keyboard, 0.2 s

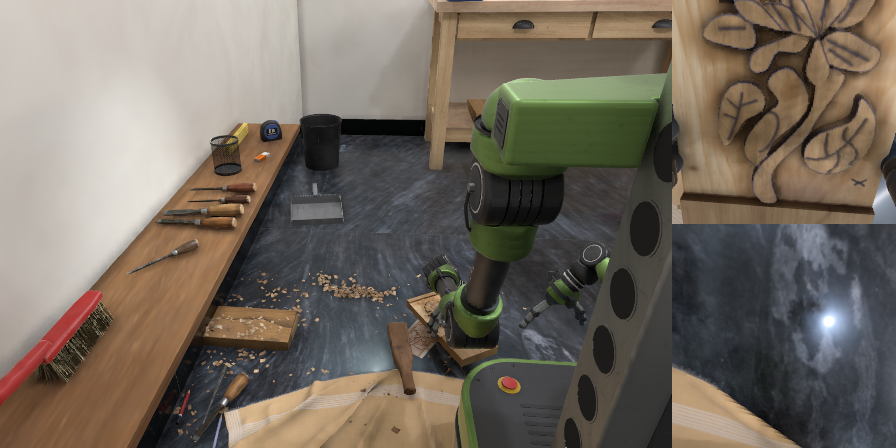R 597 925 1053, -2 99 10, 99 0 13, 126, tips 0 -86 139, 12 85 140, -12 85 140. L 338 1007 1141, -2 100 -1, 92 2 39, 121, tips 0 70 146, 12 -69 147, -12 -69 147. Camera 1090, -1 49 87, 100 2 0

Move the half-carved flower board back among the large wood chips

L> a32 s2 q8 x15
